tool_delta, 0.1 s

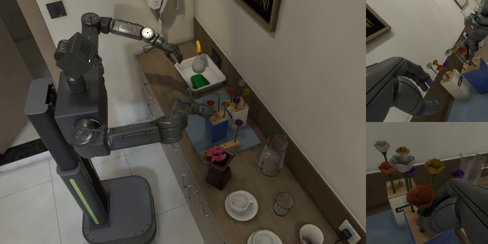R 90 1184 1079, 26 75 60, 93 -4 -36, 2, tips 13 30 105, 20 44 106, 6 45 106, -8 34 53, -18 33 48. L -75 1067 1314, 44 87 -24, -76 50 41, 24, tips 12 -21 105, 20 -58 105, 5 -57 105, -8 -34 55, -18 -33 50. Base. Camera 1394, -3 76 65, 100 4 0

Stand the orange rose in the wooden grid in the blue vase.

R496500504500500500498t500502499i500499499m500498499r500500500l500500500 L500500500500500500500t500500500i500500500m500500500r500500500l500500500 B500500500
